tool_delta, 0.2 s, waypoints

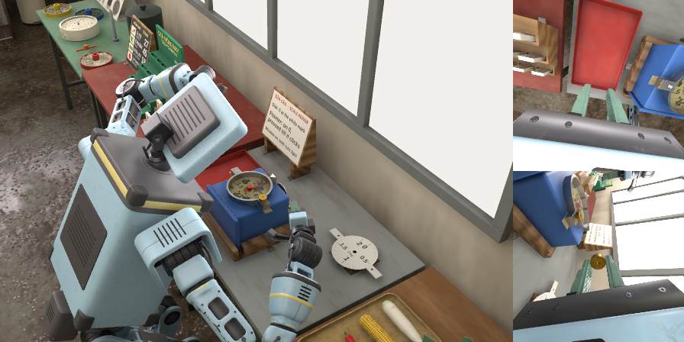R 88 1137 1246, -9 15 98, -10 -99 14, 26. L -201 1133 1676, 0 100 1, 49 0 -87, 30. Base. Camera 1397, -1 62 78, 100 2 0

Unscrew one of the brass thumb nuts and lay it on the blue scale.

R522522547498517506474 L500500499499500500500 B500500500
